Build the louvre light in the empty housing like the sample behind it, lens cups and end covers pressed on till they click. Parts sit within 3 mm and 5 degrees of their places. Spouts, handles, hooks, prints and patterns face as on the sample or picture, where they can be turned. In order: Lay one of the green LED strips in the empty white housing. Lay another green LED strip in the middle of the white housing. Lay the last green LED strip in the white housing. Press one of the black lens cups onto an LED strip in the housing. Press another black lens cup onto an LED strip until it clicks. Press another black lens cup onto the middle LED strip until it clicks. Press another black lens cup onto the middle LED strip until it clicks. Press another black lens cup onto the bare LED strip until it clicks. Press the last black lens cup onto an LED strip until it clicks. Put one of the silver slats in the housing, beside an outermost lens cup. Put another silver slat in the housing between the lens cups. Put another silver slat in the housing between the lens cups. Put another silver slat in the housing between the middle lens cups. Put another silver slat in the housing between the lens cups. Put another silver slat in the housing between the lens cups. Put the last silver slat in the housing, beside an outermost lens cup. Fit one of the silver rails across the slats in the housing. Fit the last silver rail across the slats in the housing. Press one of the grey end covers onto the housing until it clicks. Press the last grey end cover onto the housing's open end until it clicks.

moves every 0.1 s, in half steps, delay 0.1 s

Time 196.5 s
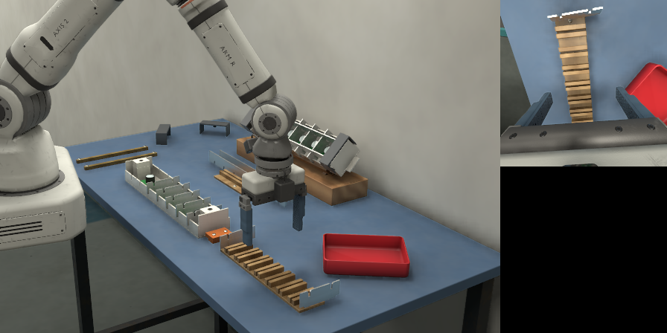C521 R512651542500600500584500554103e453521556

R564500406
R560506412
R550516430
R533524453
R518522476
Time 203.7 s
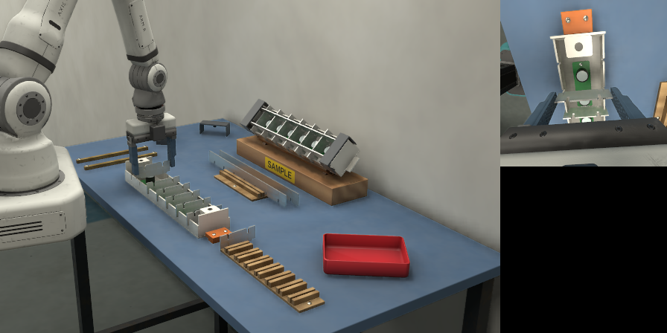C521 R440657645501600501584499555086e420511618

R502518499
R502516499
R500512500
R498512499
R500514500
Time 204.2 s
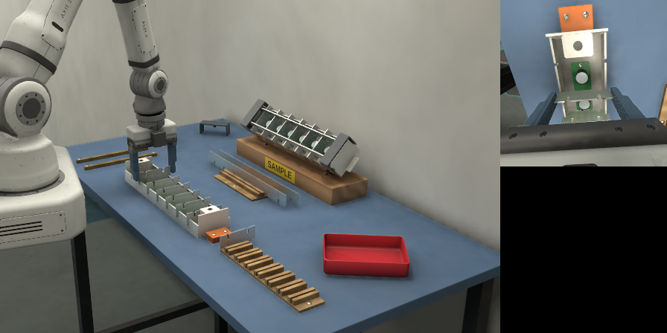C521 R440661645501600501584499555086e422513621

R500514500
hold
hold
hold
R500502500501500498510
hold
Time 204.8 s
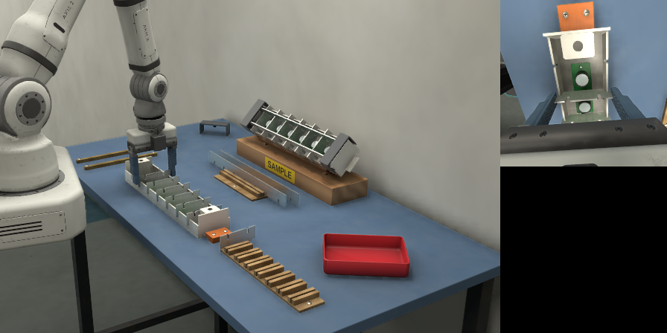C521 R440663645500600500584499555086e423515623

R500502500500500500500
hold
hold
hold
hold
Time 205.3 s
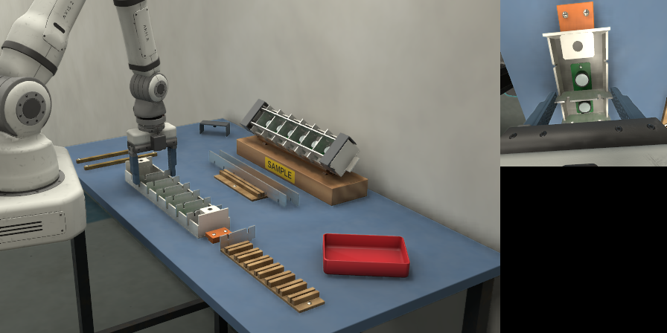C521 R440663645501600500584499555086e423515623

hold
hold
hold
R500490500
R500472500
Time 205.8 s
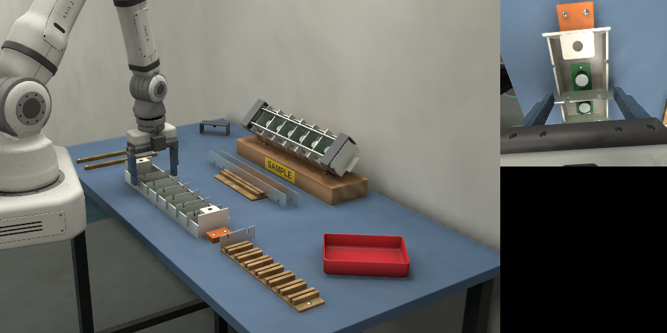C521 R440663645501600501584499555096e423515623

R508458486
R526450462
R546458437500498500500
R558474419
R562490412498498499507
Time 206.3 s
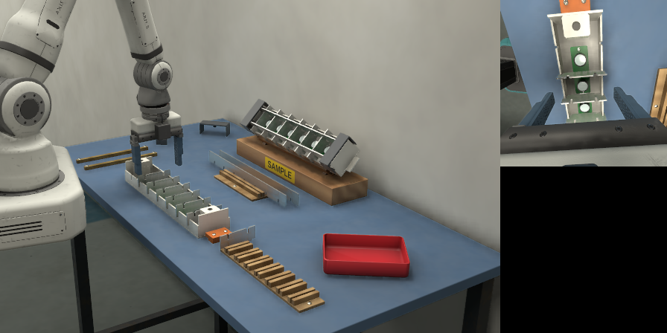C521 R445653638501600501583499555096e421508612

R565496409
R565496409
R563496408500498500500
R565498409
R566498407498498499500
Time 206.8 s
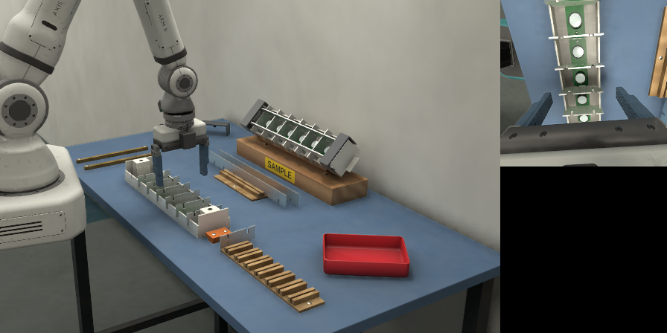C521 R462651614500600501582499557103e430507597

R566498407
R565498409498498499500
R565498409498498499500
R565498409498498499500
R564502411498498499500
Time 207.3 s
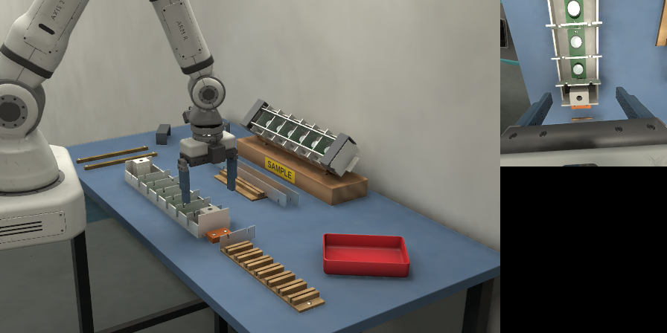C521 R479651591500600501581500558103e438509582

R561508414498498499500
R549516429
R533522453
R517520478
R506512493
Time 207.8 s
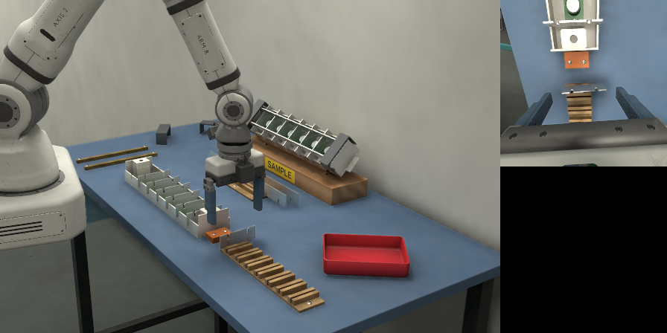C521 R492654571500600500581500559103e446514572

hold
hold
R500512500
R500528500
R500538500
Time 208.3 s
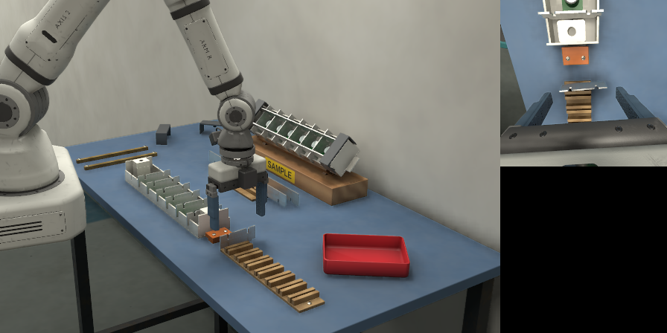C521 R493656570500600500581500559103e448515571

R500536500
R500528500
R500520500
hold
hold
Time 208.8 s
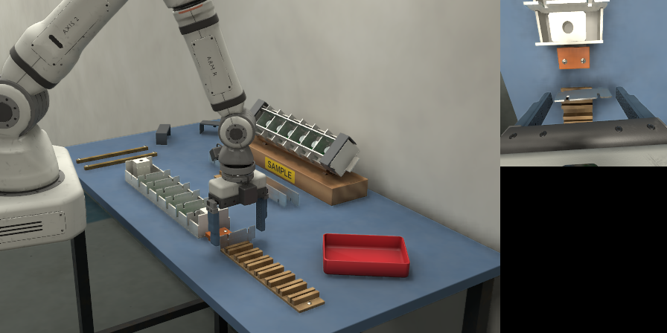C521 R493664570500600500581500559103e455521571

hold
R500500500500500500460
R500500500500500500460
R500500500500500500460
R500500500500500500460
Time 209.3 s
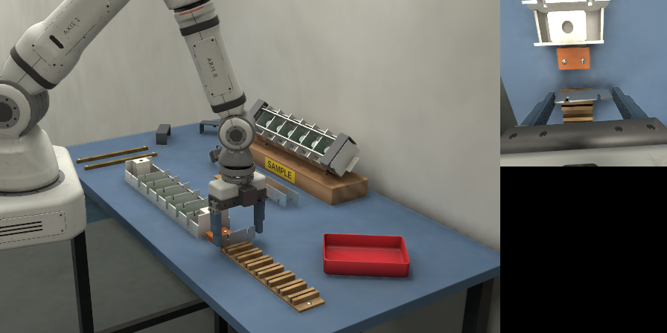C521 R493665570500600500581500559087e455521571

R500500500500500500490
R500500500500500500490
R498500499500500500490
hold
R500500500
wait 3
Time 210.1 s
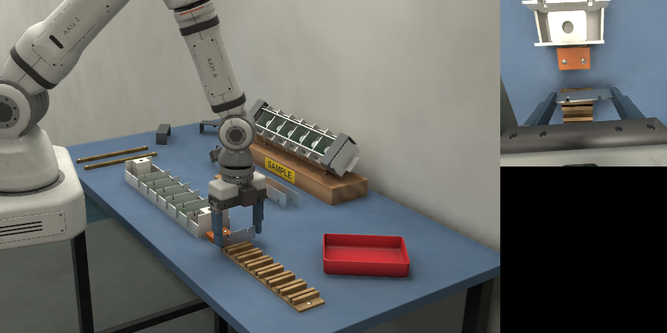C521 R493665570500600500581500559086e455521571

hold
R500486500
R500470500
R497450503
R490440512
R471442539
